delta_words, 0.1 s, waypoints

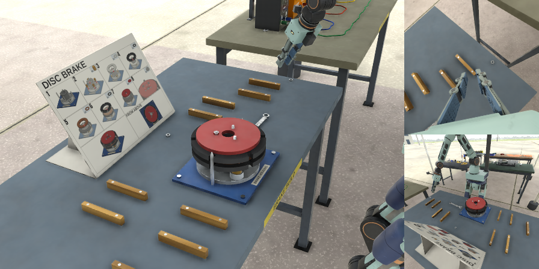R 279 631 1482, -27 87 41, 85 2 52, 26. Base. Camera 758, -1 53 84, 100 3 0

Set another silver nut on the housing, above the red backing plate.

R right 21 down 31 away 39 tipaway 2 ccw 1 tipleft 1 B500500500
